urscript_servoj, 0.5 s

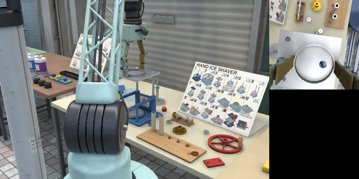R joints 54 31 99 0 50 -54, 482 -614 269, 0 0 -100, 1 100 0, 115. Torso joints 31. Base. Camera -507 412 686, 65 -68 -35, -73 -69 -3
servoj([0.9380, 0.5382, 1.7282, 0.0050, 0.8742, -0.9350])
rq_move(88)
set_torso([0.031])
set_base([0.000, 0.000, 0.0000])

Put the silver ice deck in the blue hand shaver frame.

servoj([0.9366, 0.5431, 1.7419, 0.0013, 0.8517, -0.9311])
rq_move(102)
